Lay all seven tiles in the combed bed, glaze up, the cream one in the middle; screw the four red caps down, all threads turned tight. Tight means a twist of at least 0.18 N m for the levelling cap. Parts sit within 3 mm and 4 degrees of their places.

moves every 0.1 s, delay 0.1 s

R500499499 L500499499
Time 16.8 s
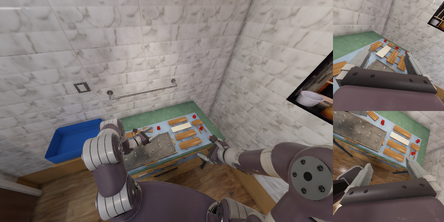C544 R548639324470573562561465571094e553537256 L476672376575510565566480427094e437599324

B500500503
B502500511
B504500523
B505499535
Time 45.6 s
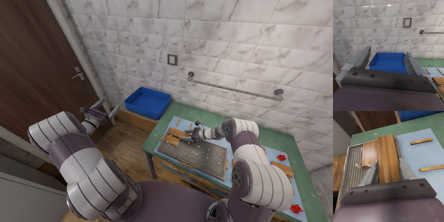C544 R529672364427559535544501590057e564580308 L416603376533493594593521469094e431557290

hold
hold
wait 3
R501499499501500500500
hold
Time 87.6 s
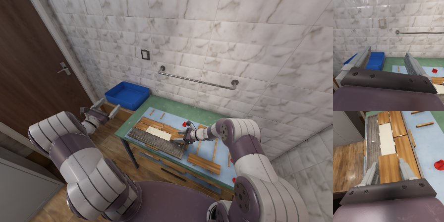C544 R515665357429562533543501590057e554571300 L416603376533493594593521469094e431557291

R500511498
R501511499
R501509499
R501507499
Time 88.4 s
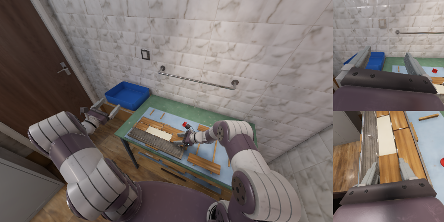C544 R515673357429562533543501590057e554577303 L416603376533493594593521469094e431557291

hold
hold
hold
R501499499500500500510
hold
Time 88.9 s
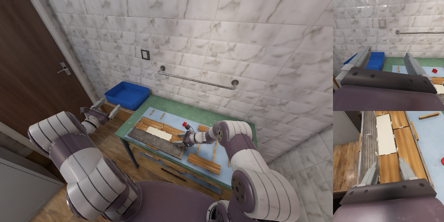C544 R515674357429562533543501590057e555578304 L416603376533493594593521469094e431557291

hold
hold
R500492498
R500481498
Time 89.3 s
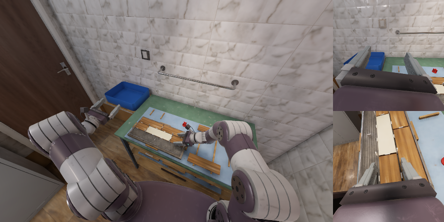C544 R515674357429562533543501590067e555578304 L416603376533493594593521469094e431557291

R509477491500500500515
R524483478
R535491468
R539497464
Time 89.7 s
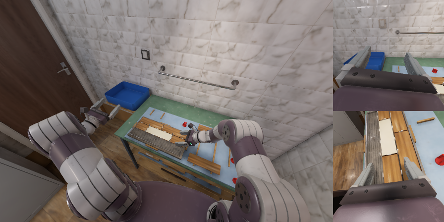C544 R521666351429562533543501590082e560569296 L416603376533493594593521469094e432557291

R540499462
R540500461
R541500462
R541501462
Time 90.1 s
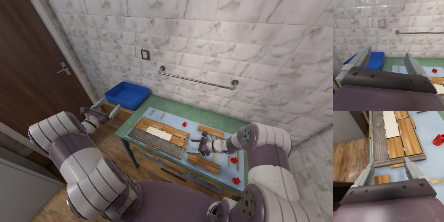C544 R539665335429562534543500590082e570566288 L416603376534493594592521468094e431557291

R539501463
R538501464
R531502470498499499500
R521503479
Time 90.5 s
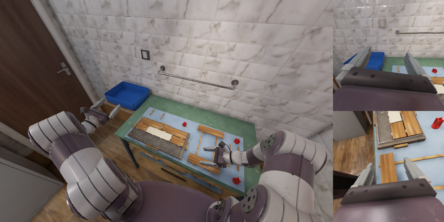C544 R553665322429561534543500590082e578566282 L416603376534493594592521468094e431557291

R511503488
R504502495
R501501499500500500500
hold
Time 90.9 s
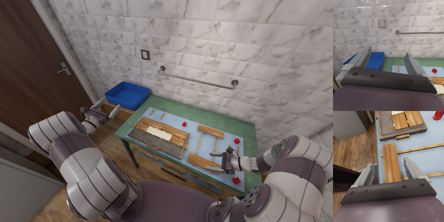C544 R559666316429562533543501590082e582566279 L416603376533493594593521469094e431557291

hold
R500499499
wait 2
R501511501500500499492
R501523503
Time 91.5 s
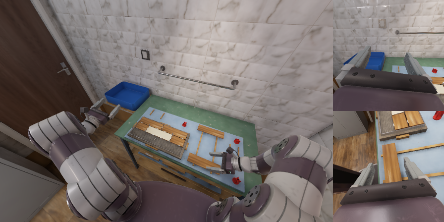C544 R559666316429562533543501590082e582566279 L416603376533493594593521469094e431557291

R501525503
R501520501
R500513499
R500507499
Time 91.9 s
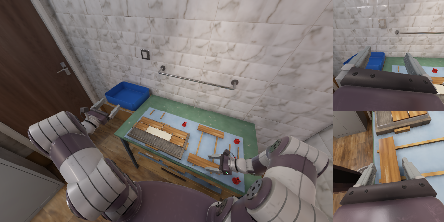C544 R559676317429563532542501591074e585574283 L416603376533494594593521469094e431557291

R500503499
hold
hold
R500499499501500500460
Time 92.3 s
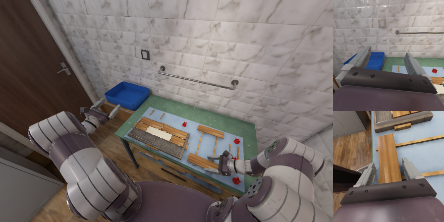C544 R559678317430563533543501590074e586576284 L416603376533493594593521469094e431557291

R500499499501500500460
R500499499500500500460
R501499499500500500490
R500499499500500500490
R500499500500500500490
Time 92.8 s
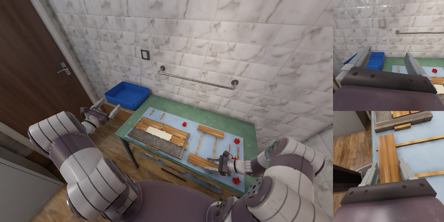C544 R560678317430563533543500590057e586576283 L416603376533493594593521469094e431557291

hold
hold
R500499499
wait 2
R500487499
R499474500
R492464503
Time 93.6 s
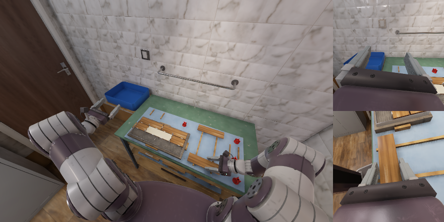C544 R559676317430563533543501590057e585574283 L416603376533494594593521469094e431557291

R482461507
R469469515
R458482520
R453492523
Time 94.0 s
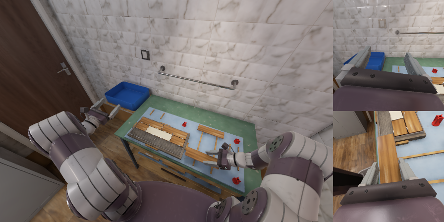C544 R552662321430564533543500590057e575562280 L416603376533493594593521469094e431557291

R453497523
R453498523501500501500
R453498523
R453498523
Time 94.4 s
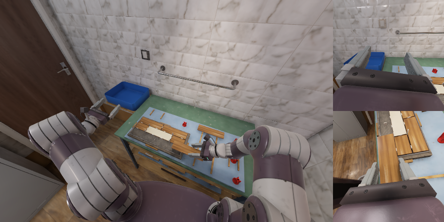C544 R532660331430564533543501590057e563561284 L416603376533493594593521469094e431557291

R453499522
R456501521
R460503519
R471507514
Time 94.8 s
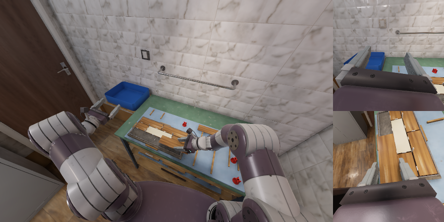C544 R511661341430564533543501590057e552563289 L416603376533493594593521469094e432557291

R484509508
R494506503
hold
hold
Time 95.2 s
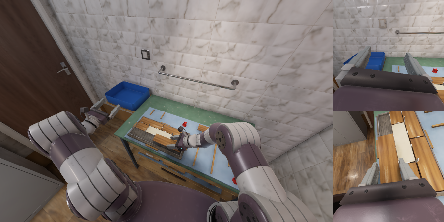C544 R503664345430564533543501590057e547567292 L416603376533494594593521469094e432557290

hold
hold
R501499499
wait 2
R502499498
R503499498
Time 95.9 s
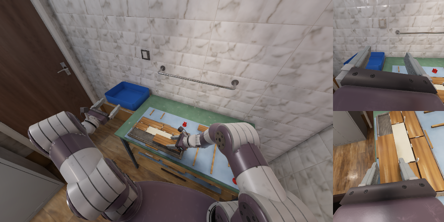C544 R503664345430564533543500590057e547567293 L416603376533493594593521469094e432557291

R503500498
R502502498
R501506499
R501510499
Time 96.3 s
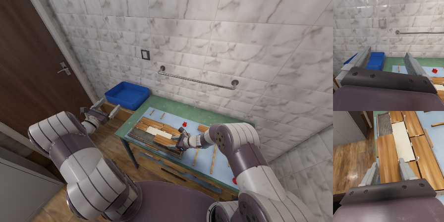C544 R503666345430563533543500590057e547568293 L416603376533493594593521469094e432557291

R501511499
R501510499501500501500
R501509498
R500507499
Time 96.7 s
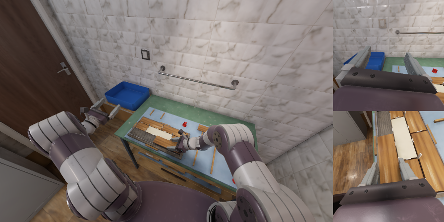C544 R503671345430563533543500590057e547573296 L416603376533494594593521469094e432557291

R500505499
R501504499
R501502499
R501501499
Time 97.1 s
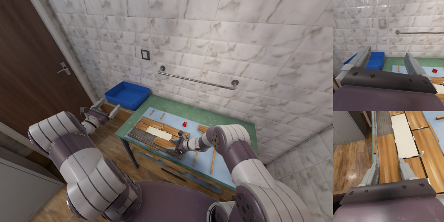C544 R503674345430563533543500590057e547574297 L416603376533493594593521469094e432557291

hold
hold
hold
R500499498500500500510
hold
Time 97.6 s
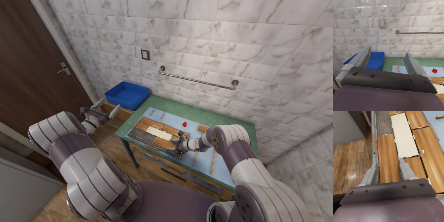C544 R503674345430563533543500590059e547575297 L416603376533493594593521469094e432557291

R501499499
hold
R501493499
R501482498
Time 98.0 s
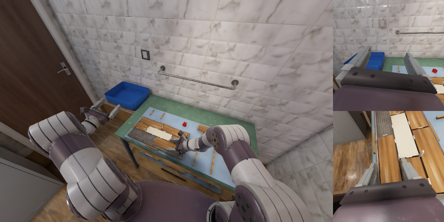C544 R503674345430563533543500590067e547575297 L416603376533493594593521469094e432557291

R511478502
R528483509
R541490514500500500515
R548496517
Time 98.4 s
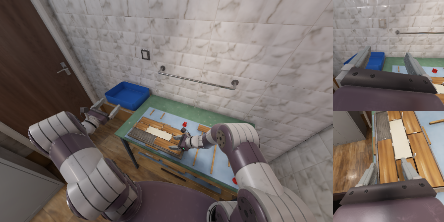C544 R509666347430563533543500590067e551569295 L416603376533493594593521469094e432557291

R551499517
R551500517
R550500516501500500500
R550499516
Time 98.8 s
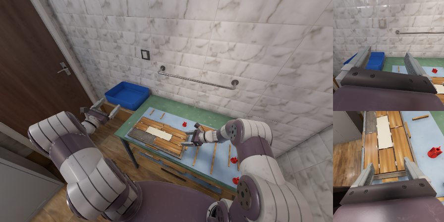C544 R532665355429562533542500591082e566572300 L416603376533493594593521469094e431557291

R550499517
R550500517500501500500
R550500517
R550499517
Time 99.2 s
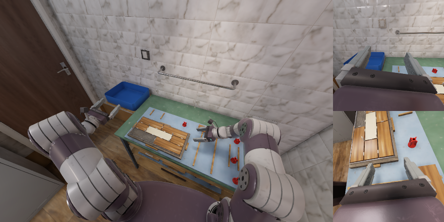C544 R550665362429562534543500590082e575576303 L416603376533494594593521469094e431557291

R550499517501501500500
R550499517
R548500517
R546500516
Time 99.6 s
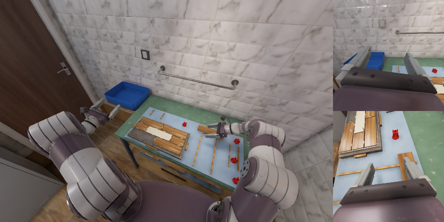C544 R572665370429561534543500590082e586584306 L416603376533494594593521469094e431557291

R538500513
R526502508501501500500
R513503504
hold
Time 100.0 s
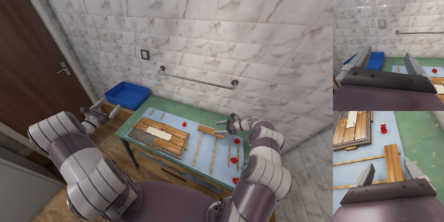C544 R588665376428561534543500590082e594595308 L416603376533494594592521469094e431557290

R500500500
hold
hold
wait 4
R497511504500499502492
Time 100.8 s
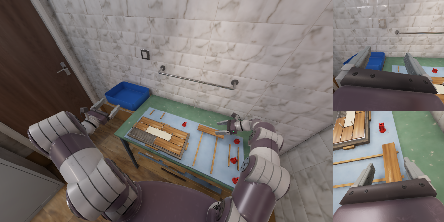C544 R589666376429561535544499590082e595596308 L416603376533493594593521469094e431557290

R495523507
R497526505499499501500
R499520502
R499513499
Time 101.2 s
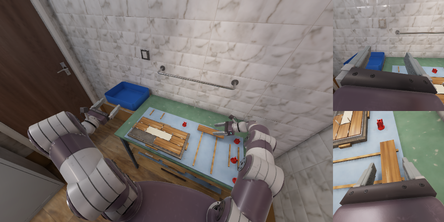C544 R588675378427559533542501591074e596607310 L416603376533494594593521469094e431557290

R500507499
hold
R500500499
hold
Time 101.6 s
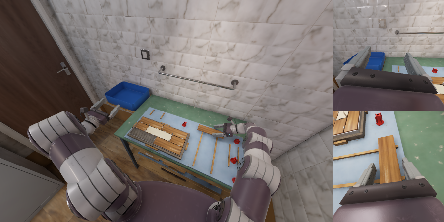C544 R588678379427559533542501591074e596609311 L416603376533493594593521469094e431557290

R500499499501500500460
R500499499501500500460
R500499499500500500460
hold
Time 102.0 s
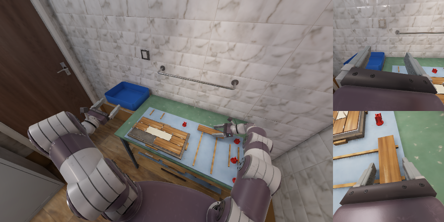C544 R588678379427559534542500591074e596609311 L416603376533493594593521469094e431557290

hold
R499499499500500500460
R500499499500500500490
R500499499500500500490
R500499499500500500490
hold
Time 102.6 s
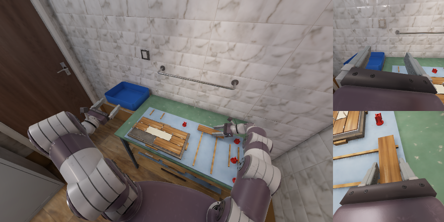C544 R588678379427559534542500591057e596609311 L416603376533493594593521469094e431557290

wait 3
R500486499
R498472499
R487461498
R473459497
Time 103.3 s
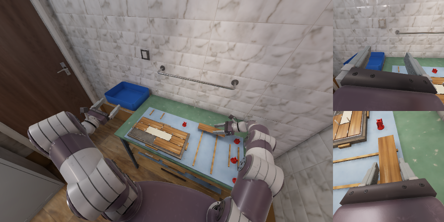C544 R585668378427560534543500590057e594599310 L416603376533494594593521469094e431557290

R458470496
R448484495
R444493494
R444497494
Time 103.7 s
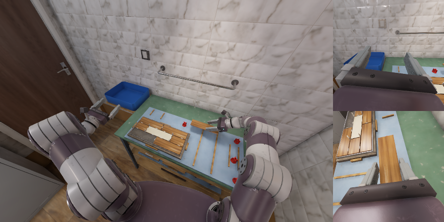C544 R565660377428560534543500590057e582584308 L416603376533493594593521469094e431557290

R444498495
R444498495501500501500
R443498494
R443498494
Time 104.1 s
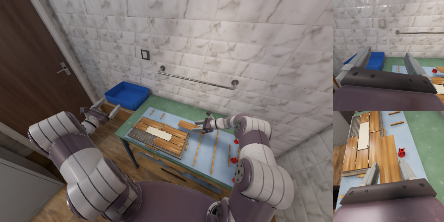C544 R544660375428560534543500590057e572579308 L416603376533493594593521469094e431557290

R443498494
R443498494
R444498494
R444497495
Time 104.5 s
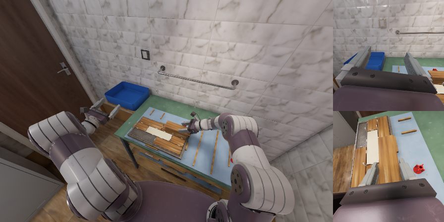C544 R517660372428560534543500590057e556574306 L416603376533493594593521469094e431557290

R443498494
R443497494
R443497494
R444497495
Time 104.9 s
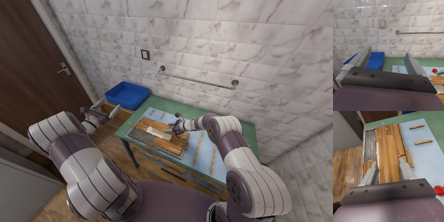C544 R495660370428560534543500590057e545574305 L416603376533493594593521469094e432557290

R444498494
R444498494
R446499495
R450502495
